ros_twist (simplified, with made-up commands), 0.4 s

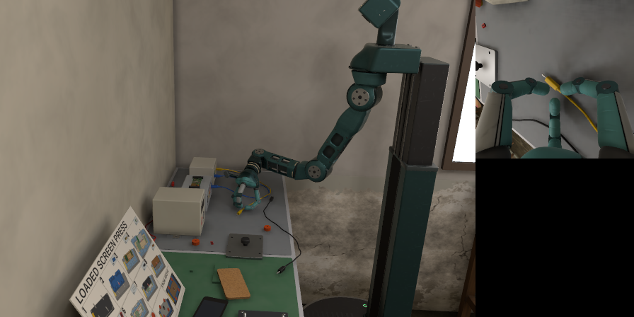R 506 -17 16, 18 50 -85, -29 -79 -53, 21, tips 0 -18 137, 16 9 137, -16 9 137. Base. Camera 441 1624 791, 5 -94 -33, -100 -6 3

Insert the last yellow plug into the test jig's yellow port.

twist: {linear: {x: 0.002, y: 0.008, z: -0.021}, angular: {x: 0.00, y: 0.00, z: 0.00}}
gripper: {position: 0.021}
thumb: {thumb_x: 0.000, thumb_y: 0.000, thumb_z: 0.000}
index: {index_x: 0.000, index_y: 0.000, index_z: 0.000}
middle: {middle_x: 0.000, middle_y: 0.000, middle_z: 0.000}
cmd_vel: {linear: {x: 0.000, y: 0.000}, angular: {z: 0.000}}
